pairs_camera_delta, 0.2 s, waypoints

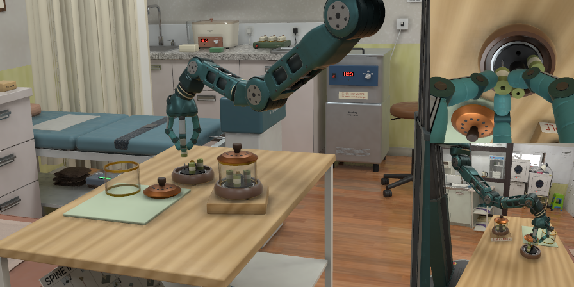R -94 7 2001, 3 97 23, 87 8 -48, 14, tips 0 -14 152, 14 8 152, -14 8 152. Base. Camera 1385, -4 -97 -24

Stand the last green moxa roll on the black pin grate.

position x=+0 y=+12 z=+2 rotation rx=+0.3 ry=+0.2 rz=-0.7 grip=-14 thumb thumb_x=+0 thumb_y=+6 thumb_z=-3 index index_x=-10 index_y=-6 index_z=-5 middle middle_x=+9 middle_y=-5 middle_z=-5 | base forward=+0 left=+0 turn_left=+0.0
